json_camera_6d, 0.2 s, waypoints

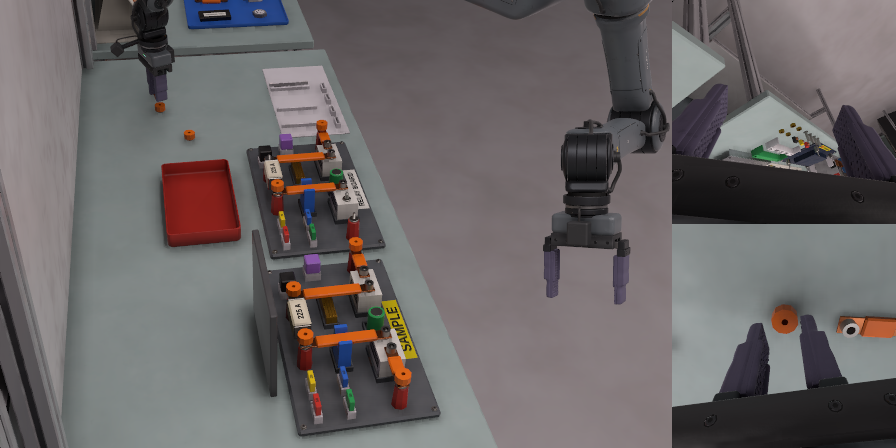R -445 -329 2085, -4 79 61, -55 -53 65, 30. L 387 105 1293, 2 99 12, 83 5 -56, 94. Base. Camera 1098, 5 -79 -61
{"right": {"position": [-0.445, -0.329, 2.085], "rotation": [-0.836, 0.307, -0.456, -0.548, -0.533, 0.645], "gripper": 0.030}, "left": {"position": [0.387, 0.105, 1.293], "rotation": [0.557, -0.116, 0.823, 0.830, 0.048, -0.555], "gripper": 0.094}, "base": [0.000, 0.000, 0.000]}

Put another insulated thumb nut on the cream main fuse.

{"right": {"position": [-0.445, -0.329, 2.084], "rotation": [-0.842, 0.299, -0.449, -0.538, -0.540, 0.647], "gripper": 0.041}, "left": {"position": [0.387, 0.105, 1.293], "rotation": [0.565, -0.121, 0.817, 0.825, 0.053, -0.563], "gripper": 0.094}, "base": [0.000, 0.000, 0.000]}
